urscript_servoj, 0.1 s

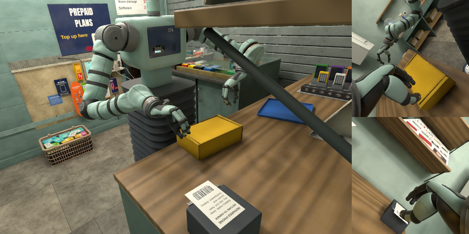R joints 5 32 -8 118 9 -47 53, 515 -283 1018, 67 6 -74, 75 -8 66, 25, tips 13 21 104, 18 58 105, 3 58 105. L joints 53 32 -43 95 105 -89 -15, 450 23 1007, 9 -2 -100, 11 99 -1, 21, tips 13 -21 104, 18 -55 105, 4 -56 105. Torso joints 338. Base. Camera 908 -609 1311, -72 55 -43, 63 77 -6
servoj([0.0842, 0.5532, -0.1397, 2.0661, 0.1621, -0.8247, 0.9247]) # right
rq_move(177) # right
set_thumb([0.013, 0.021, 0.104]) # right
set_index([0.018, 0.058, 0.105]) # right
set_middle([0.003, 0.058, 0.105]) # right
servoj([0.9248, 0.5545, -0.7466, 1.6534, 1.8354, -1.5467, -0.2678]) # left
rq_move(188) # left
set_thumb([0.013, -0.021, 0.104]) # left
set_index([0.018, -0.055, 0.105]) # left
set_middle([0.004, -0.056, 0.105]) # left
set_torso([0.338])
set_base([0.000, 0.000, 0.0000])

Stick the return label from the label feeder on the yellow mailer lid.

servoj([0.1209, 0.5392, -0.0951, 1.9300, -0.0115, -0.6331, 0.8956]) # right
rq_move(174) # right
set_thumb([0.013, 0.020, 0.104]) # right
set_index([0.018, 0.058, 0.106]) # right
servoj([0.9247, 0.5546, -0.7475, 1.6515, 1.8384, -1.5482, -0.2684]) # left
rq_move(219) # left
set_thumb([0.013, -0.028, 0.104]) # left
set_index([0.018, -0.050, 0.105]) # left
set_middle([0.004, -0.051, 0.105]) # left
set_base([0.000, 0.000, 0.0003])
